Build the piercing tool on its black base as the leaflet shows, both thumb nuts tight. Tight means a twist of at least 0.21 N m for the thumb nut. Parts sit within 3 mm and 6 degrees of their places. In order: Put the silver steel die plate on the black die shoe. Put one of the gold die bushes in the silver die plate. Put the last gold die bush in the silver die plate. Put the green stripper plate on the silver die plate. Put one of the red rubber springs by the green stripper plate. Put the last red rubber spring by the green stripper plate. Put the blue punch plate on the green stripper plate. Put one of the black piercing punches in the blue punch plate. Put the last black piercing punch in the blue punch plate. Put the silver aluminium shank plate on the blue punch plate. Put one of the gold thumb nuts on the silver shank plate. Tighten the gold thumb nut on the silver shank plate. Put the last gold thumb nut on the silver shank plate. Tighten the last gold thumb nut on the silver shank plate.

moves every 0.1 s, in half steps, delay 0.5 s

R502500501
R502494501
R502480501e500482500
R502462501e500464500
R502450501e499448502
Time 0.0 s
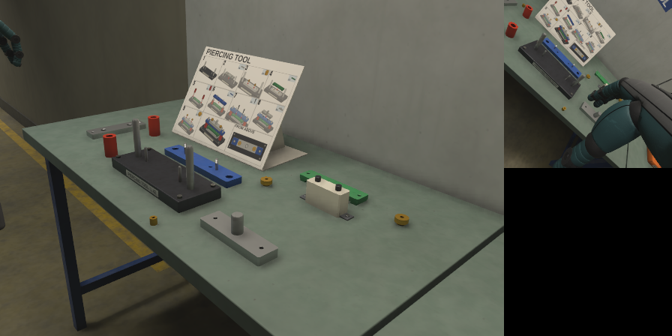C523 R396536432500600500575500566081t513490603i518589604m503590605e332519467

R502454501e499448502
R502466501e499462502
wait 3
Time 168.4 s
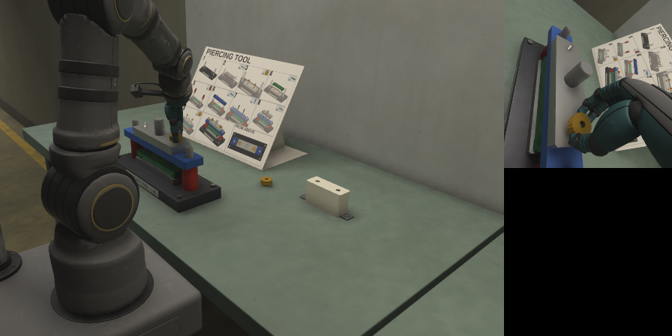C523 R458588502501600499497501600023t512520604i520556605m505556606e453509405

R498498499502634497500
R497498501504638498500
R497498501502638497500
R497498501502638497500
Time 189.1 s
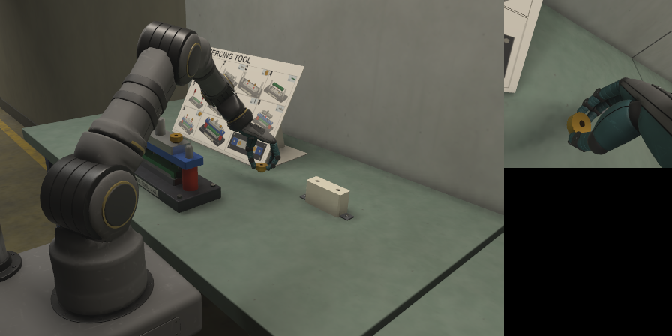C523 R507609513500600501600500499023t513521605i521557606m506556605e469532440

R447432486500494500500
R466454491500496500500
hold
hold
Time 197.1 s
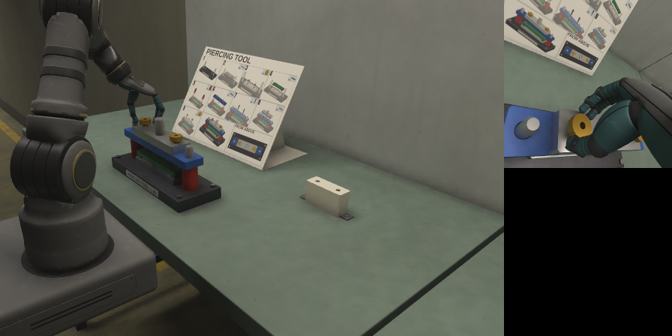C523 R434588528500600500597500524034t512515605i520562605m506562605e428516450

R505496503502412501500
R505496503502414501500
R505498503502414501500
R505498503502412501500
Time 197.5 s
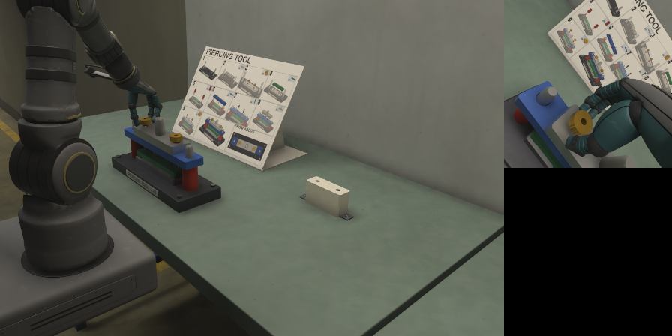C523 R434588527500600499552501585034t513516605i520562605m506562605e428510433

R502498504502398501500e563514531
R501498503502380504500
R502496501502366504500
R503496499502358504500
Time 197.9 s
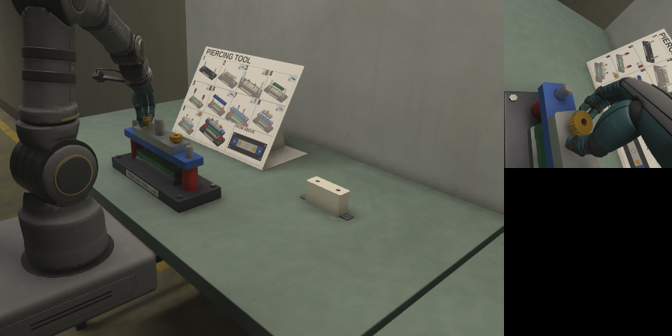C523 R434588527500600499505501600034t513516605i520562605m506562605e429509430

R503496499502356501500
R503500499502356501500
R504502498500358500500
R504502498498358499500
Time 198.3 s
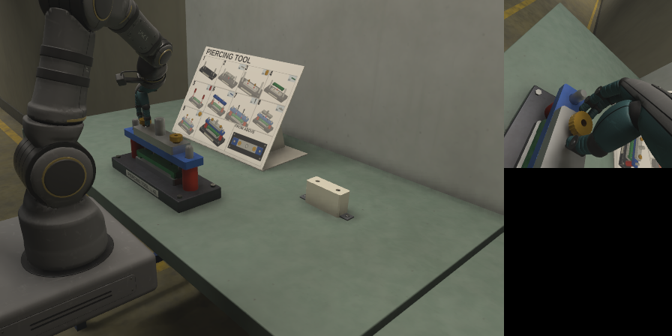C523 R434588528501600499449501586034t513516605i520562605m506562605e437511434

R504502498498358499500
R503502499498364499500
R501502498498398499500
R501502498
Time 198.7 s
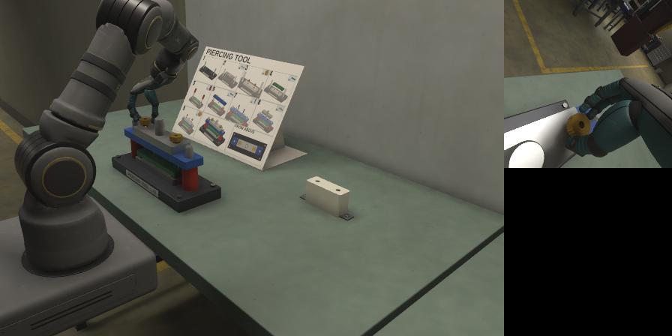C523 R434587528500600501403500524034t513516605i520562605m506562605e452521446

hold
hold
R501500498498498499500
hold
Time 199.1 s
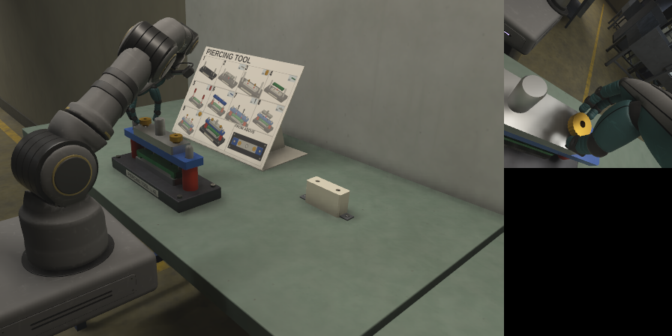C523 R434588528499600501414500449034t513516605i520562605m506562605e455536464

hold
hold
R501498498t500506500i500495500m500495500
hold
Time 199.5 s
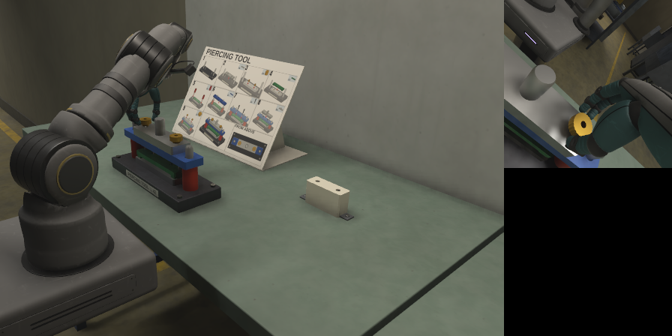C523 R434588528499600500424500435034t513516605i520562605m506562605e451541469

R501498498501500498500t500506500i500495500m500495500
R499498497t500501500i500495500m500499500
Rt500504499i499498500m500498499
R498498499t500509498i499497499m500496498
Rt501515496i499495498m500494498
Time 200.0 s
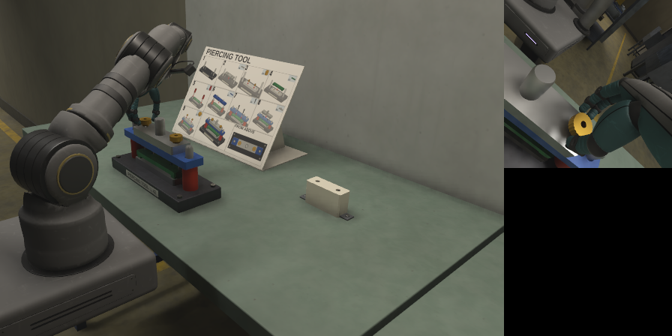C523 R434588528500600500424499435032t513517605i520561605m506561605e451541469

R498498499500508500500t501516496i499494498m500494498
R498498499500544500500m499493498
R498498499502586501500
R499498497502620501500
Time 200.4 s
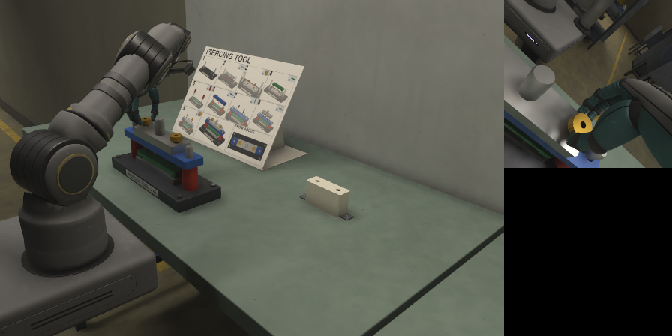C523 R434588528500600500424500435026t513519605i520557606m506558606e451541469

R499498497502634501500
R499498497502638501500
R500498500502640501500
R500498500502640501500
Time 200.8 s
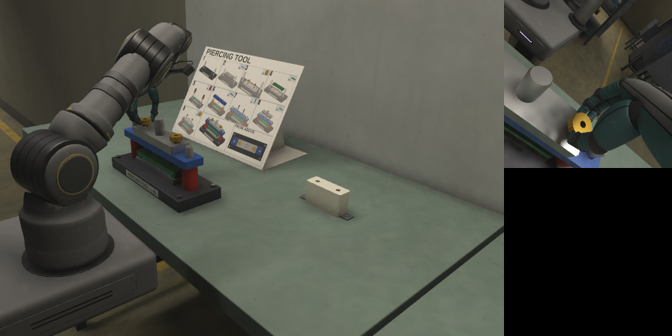C523 R434588528501600500417501444024t513521605i520557605m505557605e452540468

R500498500502640501500
R501498498502640501500
R501498498502638501500
R501498498500624500500
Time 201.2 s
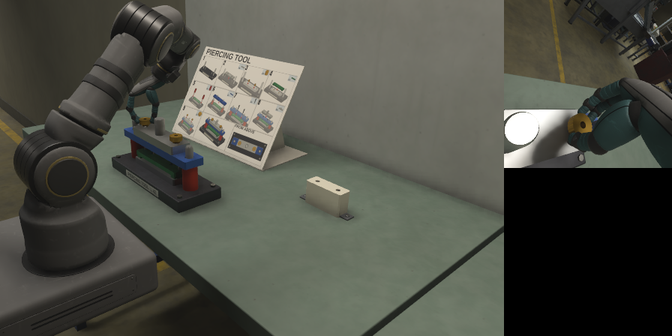C523 R433588528501600500401501513023t513520605i520556605m505556605e455526453

R501498498500608500500
R501498498500594500500
R501498498503588499500
R501498498503584499500
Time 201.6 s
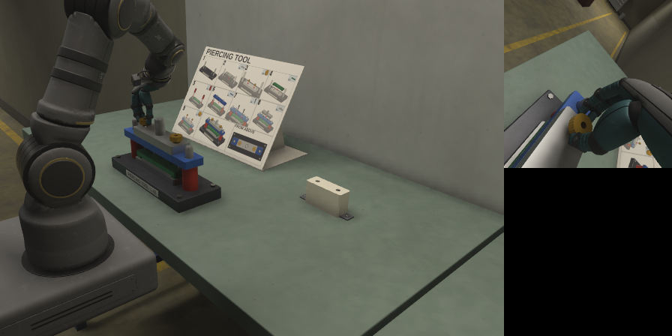C523 R433588528501600500440501580023t512521605i520556605m505557605e444514438

R500498500501584498500i499492498
R500498500501594498500
R502498501499610497500
R503498499500626496500
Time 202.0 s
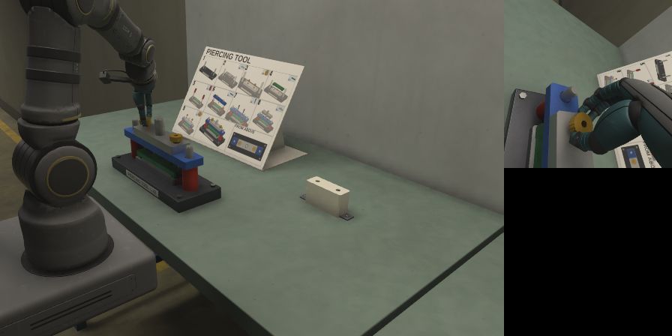C523 R433588528500600499497501600023t512522604i520557605m505558605e431509431

R504498500500636496500
R503498499500640496500
R503498499500642496500
R503498499499642497500
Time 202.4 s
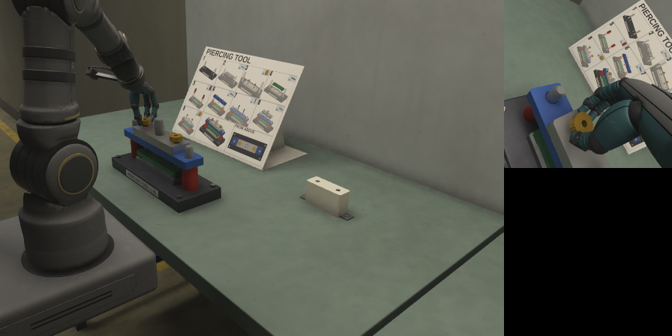C523 R433588528499600499545501590023t512523604i520558605m505559605e428509431

R501498498499642497500
R502498497499640497500
R502498497499640497500
R502498497498616499500
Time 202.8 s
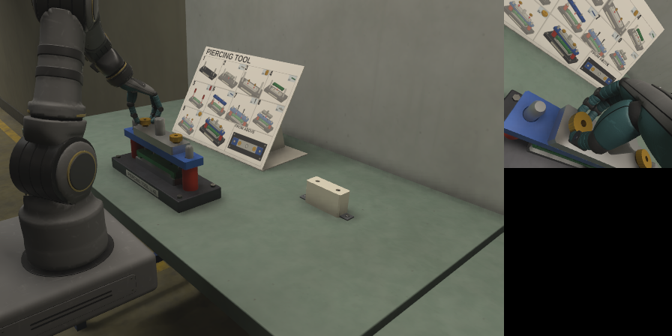C523 R433588528499600500593501536023t513523604i521558605m505558605e429513442

R500498496500574500500
hold
hold
hold
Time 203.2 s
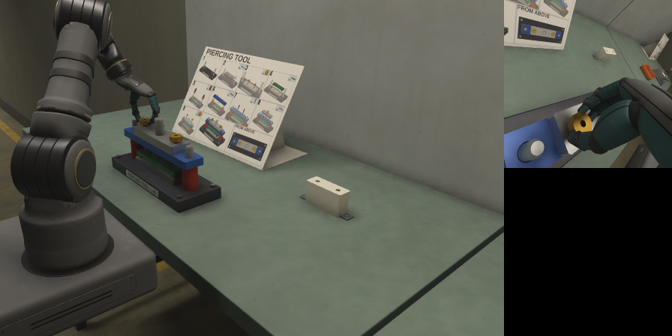C523 R433588528500600500591500458023t513522605i521557605m505558605e428523460

R501498498
hold
hold
Rt501511498i499494499m500495499
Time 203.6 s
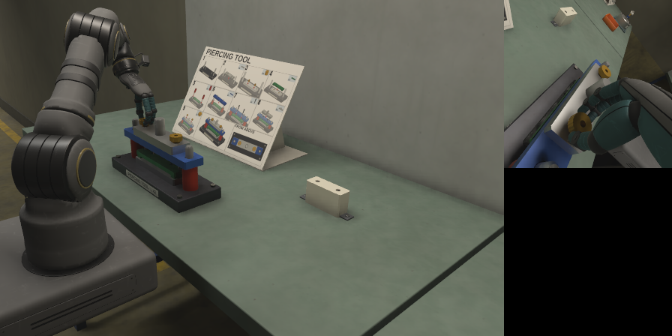C523 R433588528500600500566500424023t513522605i520557605m505557605e428532469

R500498496500492500500t500504500i500498500m500498500
R500498496500456500500t500499500i500501500m500501500
R500498496500414500500t500499500i500501500
R501498498500380500500t499499500i500502500m500502500
R501498498500364500500t499498500i500502500m500503500
R503498499498360499500t500497500i500504500m500504500
R501498498498360499500t500496500i500503500
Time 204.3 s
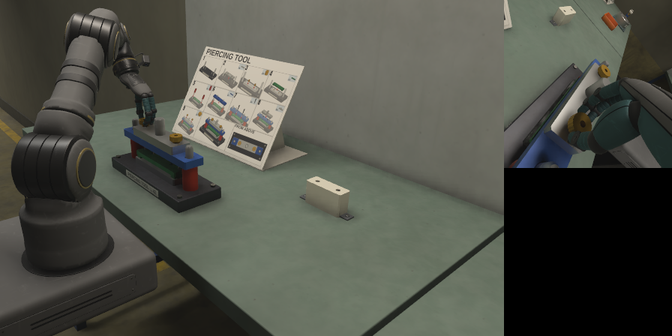C523 R434588528500600500566500425024t513521605i521557605m505557606e428532469

R502498497500360500500t500498500i499501500
R502498497500360500500
R500498496500362500500
R501498498500366500500
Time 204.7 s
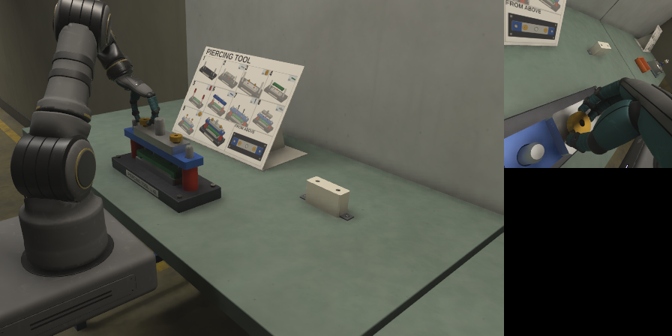C523 R433588528500600500595500469028t513519605i521560606m505559606e428522459

R501498498502380501500m501500500
R503498499502396501500
R504496500503410502500
R503496502502414501500t500500499
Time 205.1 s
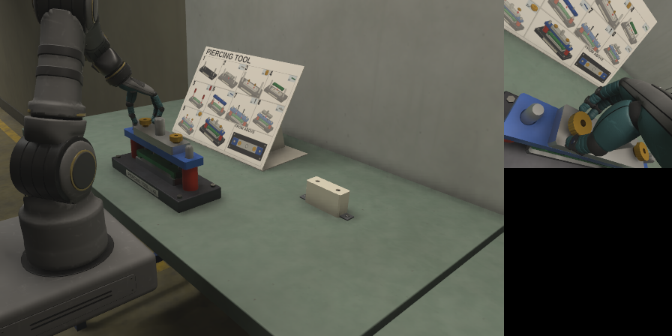C523 R433588528500600499589500546034t513516605i520562606m505562605e428512442

R505496503502416501500
R503498502502414501500m500499499
R503498502502408501500
R501498503502392501500
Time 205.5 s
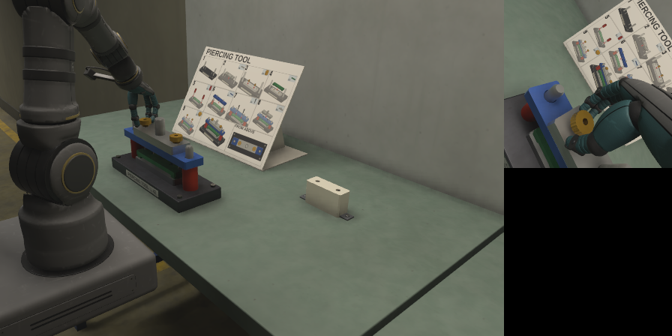C523 R433588527500600499538501592034t513516605i520562606m505563606e428509431

R501496503502376501500e586528551
R502496501502364501500
R503496499501360503500m500500501
R504498498501360503500
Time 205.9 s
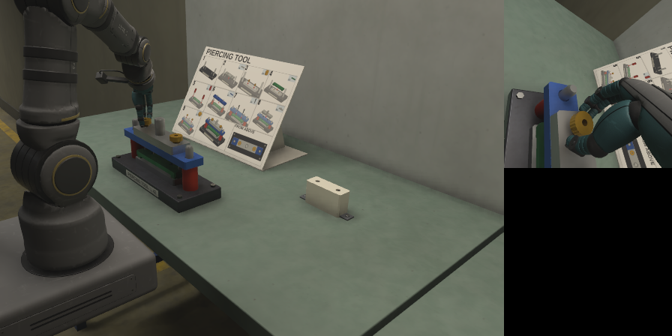C523 R433588527501600499492501600034t513516604i520562606m506563605e430509431

R503500499499360502500
R503502499500360500500
R503502499498360499500
R504502498498360499500
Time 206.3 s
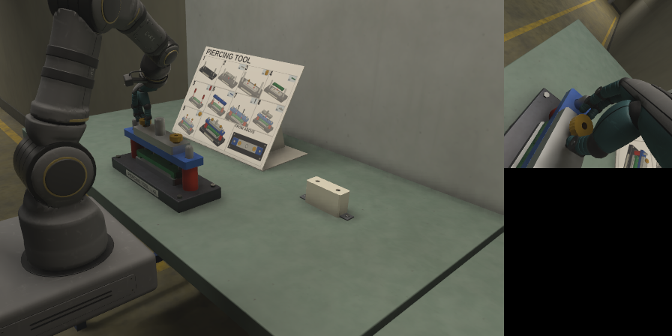C523 R433588528501600500434501576034t513516604i520562606m506562605e441513438

R504502498498378499500
R504502498498418499500
R501502498499458497500
hold
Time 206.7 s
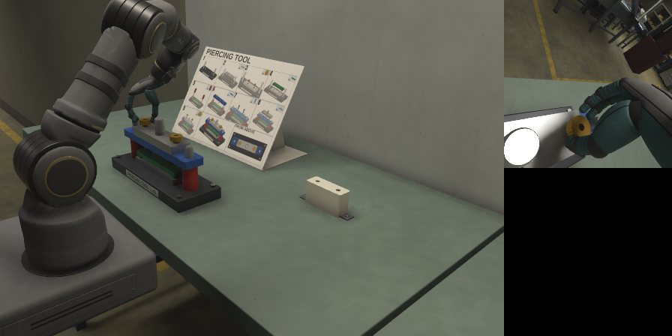C523 R433587528500600501400500507034t513516604i520562606m506562606e454525452

R501500498499496497500
hold
hold
Rt499501501i500497500m500497500
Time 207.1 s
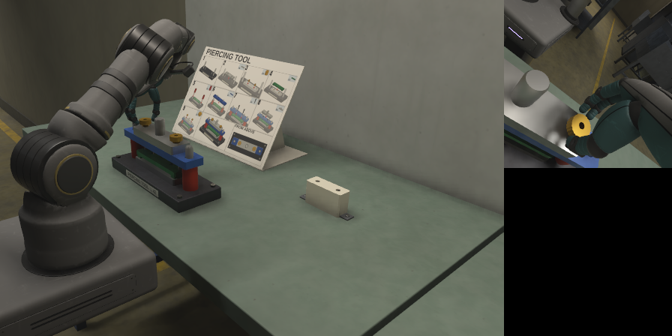C523 R433588528499600501419500442034t513516604i520562606m506562606e452538467

Rt499504501i500494500m500494500
R500498500t500505500
Rt500506500i500494500m500494500
Rt500501500i500494500m500494500
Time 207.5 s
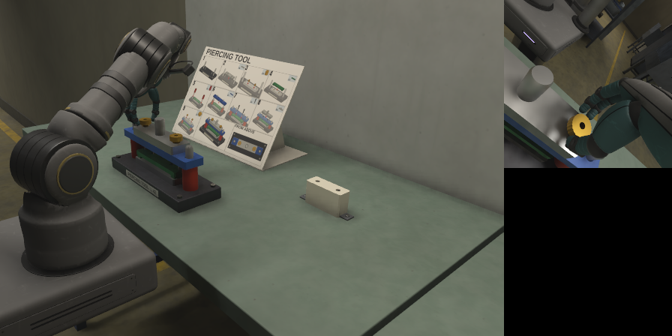C523 R434588528500600500423500437034t513516604i520562606m506562606e451539468

Rt500504499i500498499m500498499
Rt501510498i499496499m499496498
R502500501500508500500t501516496i499495498m499495497
R500500500500542500500t501516496i499493498m499494497
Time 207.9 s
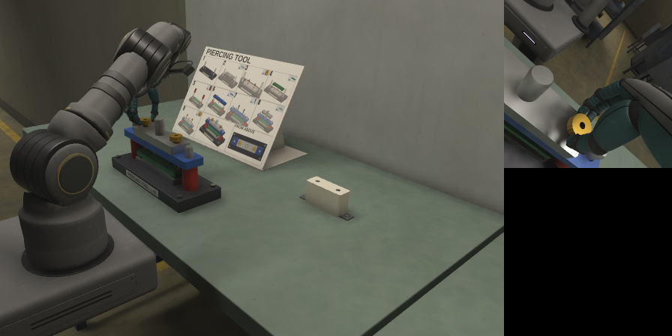C523 R434588528501600500423500437026t513518605i520557606m506557606e451539469

R501498498500584500500t501516496i499492498m500493498
R501498498502618501500m500493498
R501498498502634501500
R501498498502640501500
R501498498499640502500
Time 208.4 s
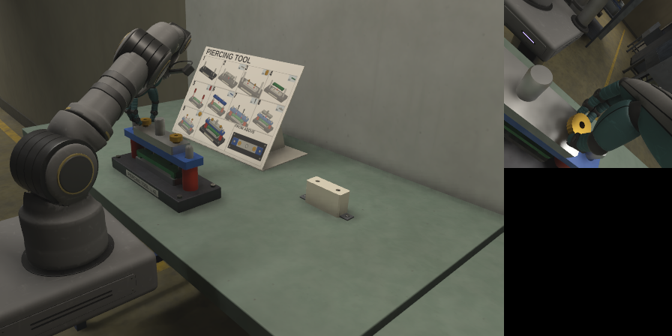C523 R433588528501600500421500438024t513520605i520556606m505556605e451540469

R501498498499640502500
R501498498502640501500
R502500497501640498500
R502500497501636498500
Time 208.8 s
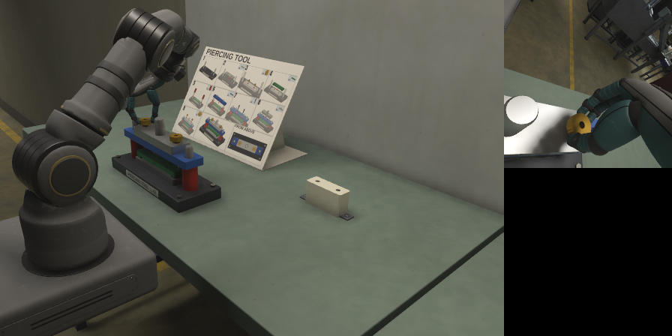C523 R433588528501600500400501495023t512520605i520555606m505555605e455530457

R500500496500622500500
R500498496502606501500
R500498496503594499500
R499500497501588498500
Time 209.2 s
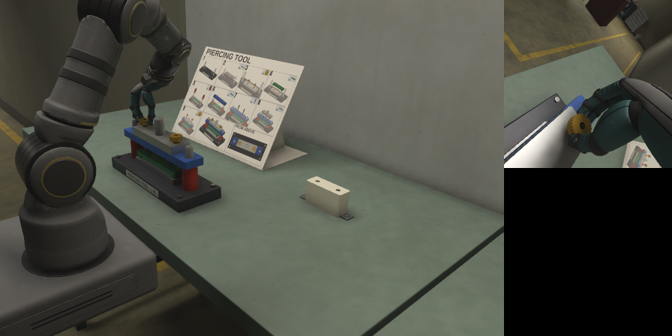C523 R433588528500600499426501567023t511519605i520555606m505555606e447516442

R499500497500584500500t504514496i498491497
R499500497500584500500
R499500497500592500500
R499498497499610497500t504513497i499490497m500490496
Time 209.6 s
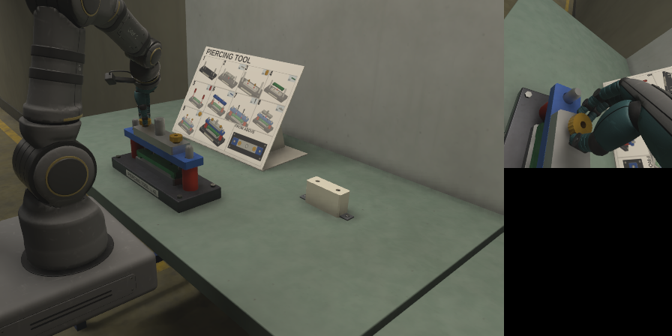C523 R433588528500600499485501599023t511521604i520556606m505557606e433510432

R500498500500626496500
R500498500500636496500
R500498500500640496500
R498498499499640497500e490548609
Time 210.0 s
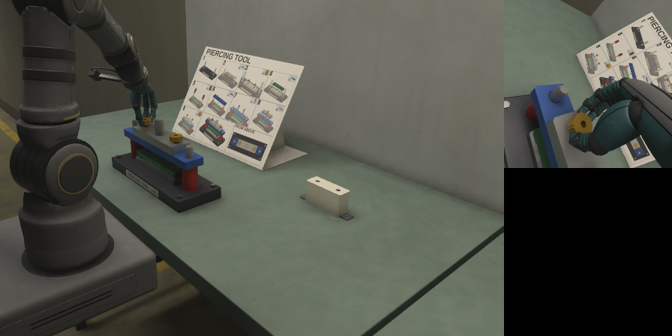C523 R433588528499600499532501595023t512522604i520557606m505557606e428509430

R498498499499640497500
R498498499498640496500
R498498499498638496500
R498498499497638498500
